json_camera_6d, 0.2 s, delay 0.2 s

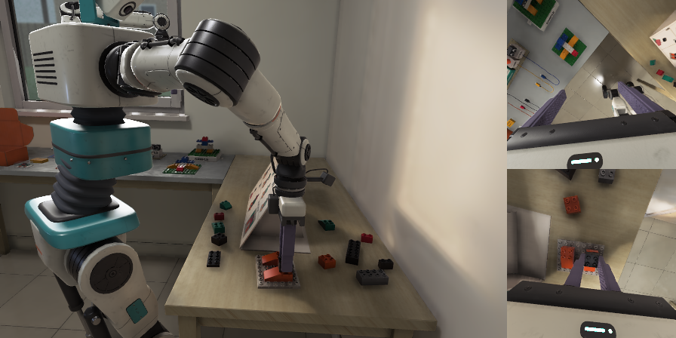R 74 210 717, -2 96 27, 4 27 -96, 30. L -369 -327 1306, -3 96 27, 72 21 -67, 128. Base. Camera 445, 3 -96 -27
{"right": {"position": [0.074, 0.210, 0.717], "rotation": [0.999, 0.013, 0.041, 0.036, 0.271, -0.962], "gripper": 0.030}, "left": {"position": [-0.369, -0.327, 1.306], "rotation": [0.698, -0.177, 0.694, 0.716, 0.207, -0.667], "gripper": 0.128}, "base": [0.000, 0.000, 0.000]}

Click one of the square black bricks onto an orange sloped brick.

{"right": {"position": [0.074, 0.228, 0.722], "rotation": [0.999, 0.013, 0.042, 0.037, 0.267, -0.963], "gripper": 0.000}, "left": {"position": [-0.369, -0.327, 1.306], "rotation": [0.698, -0.177, 0.694, 0.715, 0.207, -0.667], "gripper": 0.128}, "base": [0.000, 0.000, 0.000]}
